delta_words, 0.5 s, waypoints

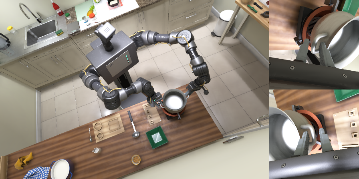R 13 1075 346, 40 87 -28, -90 32 -31, 25. L 233 1076 423, -41 89 -22, -82 -46 -33, 26. Base. Camera 1348, -16 89 42, 98 18 0

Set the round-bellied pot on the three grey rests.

R left 61 up 73 away 20 open 44 L right 41 up 72 away 33 tipaway 0 open 40
